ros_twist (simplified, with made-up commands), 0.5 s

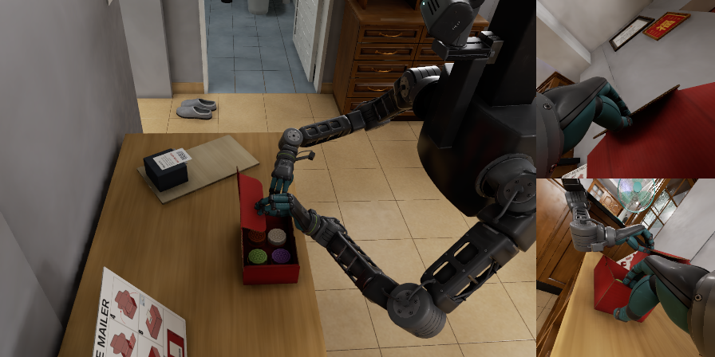R 456 -175 70, 23 54 -81, 32 75 58, 54, tips 15 14 125, 21 83 126, 4 85 125, -13 79 122. L 553 -27 204, 99 -10 -5, -5 1 -100, 2, tips 14 -39 124, 18 -55 125, 6 -58 128, -13 -55 122. Base. Camera 710 764 1017, -16 -73 -66, -98 18 5

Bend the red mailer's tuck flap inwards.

right_twist: {linear: {x: 0.000, y: 0.000, z: 0.000}, angular: {x: 0.00, y: 0.00, z: 0.00}}
right_gripper: {position: 0.045}
right_thumb: {thumb_x: 0.000, thumb_y: 0.003, thumb_z: -0.002}
right_index: {index_x: -0.001, index_y: 0.010, index_z: 0.000}
right_middle: {middle_x: 0.000, middle_y: -0.002, middle_z: 0.000}
right_ring: {ring_x: 0.000, ring_y: 0.008, ring_z: 0.000}
left_twist: {linear: {x: -0.017, y: 0.001, z: 0.060}, angular: {x: 0.06, y: 0.54, z: -0.01}}
left_gripper: {position: 0.030}
left_thumb: {thumb_x: 0.000, thumb_y: 0.039, thumb_z: 0.003}
left_index: {index_x: 0.002, index_y: -0.035, index_z: 0.003}
left_middle: {middle_x: -0.002, middle_y: -0.028, middle_z: -0.001}
left_ring: {ring_x: 0.001, ring_y: -0.032, ring_z: 0.001}
cmd_vel: {linear: {x: 0.000, y: 0.000}, angular: {z: 0.000}}
